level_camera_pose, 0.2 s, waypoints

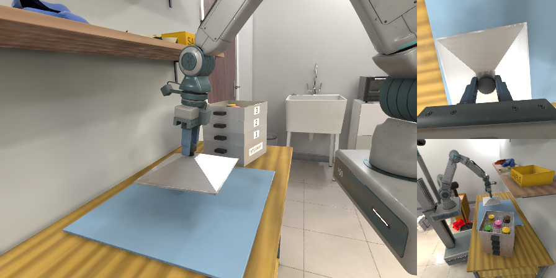R -59 189 592, -15 99 6, 40 0 92, 33. Camera 382, -1 27 96, 100 4 0
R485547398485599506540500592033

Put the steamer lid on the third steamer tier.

R489538409485599507543500590001
